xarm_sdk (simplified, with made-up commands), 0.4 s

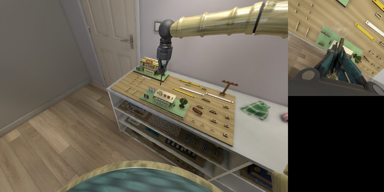R 761 -11 259, 1 -1 -100, -14 -99 1, 5. Base. Head 9 44. Camera 131 12 629, 71 11 -69, 15 -99 0
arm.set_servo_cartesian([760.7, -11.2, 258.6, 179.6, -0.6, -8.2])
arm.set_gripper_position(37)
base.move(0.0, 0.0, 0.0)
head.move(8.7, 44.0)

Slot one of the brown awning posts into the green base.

arm.set_servo_cartesian([744.5, 28.2, 186.9, 180.2, -0.3, -20.5])
arm.set_gripper_position(0)
base.move(0.1, 0.0, 0.0)
